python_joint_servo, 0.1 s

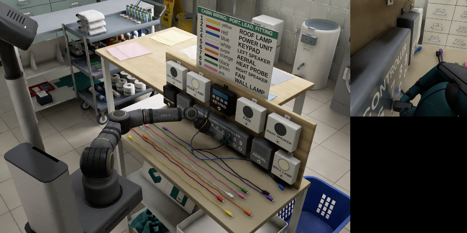R joints -33 92 -87 77 57 44 100, 614 -233 69, 59 -27 -77, -42 -91 0, 0, tips 6 33 102, 13 50 106, 6 37 53. Torso joints 573. Base. Camera -547 -762 1054, 68 48 -56, 57 -82 -1
arm.servo_j([-0.570, 1.608, -1.517, 1.349, 0.995, 0.759, 1.739])
arm.gripper.move(0.000)
arm.move_thumb(0.006, 0.033, 0.102)
arm.move_index(0.013, 0.050, 0.106)
arm.move_middle(0.006, 0.037, 0.053)
torso.move(0.573)
base.move(0.000, 0.000, 0.000)

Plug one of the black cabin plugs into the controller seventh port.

arm.servo_j([-0.573, 1.604, -1.510, 1.356, 1.002, 0.744, 1.728])
arm.move_thumb(0.013, 0.052, 0.094)
arm.move_index(0.018, 0.024, 0.094)
